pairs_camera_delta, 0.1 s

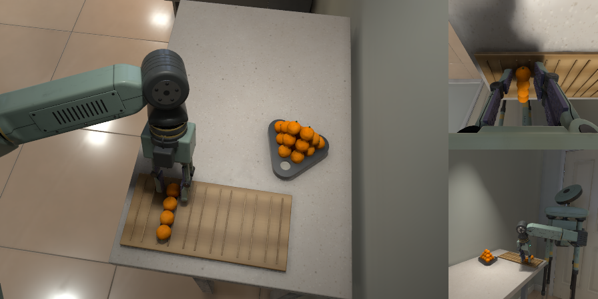R -101 70 715, -5 72 70, 99 14 -8, 39. Camera 713, 0 -43 -90

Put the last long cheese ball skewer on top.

position x=-1 y=+0 z=+0 rotation rx=+0.1 ry=+0.0 rz=+0.0 grip=-20
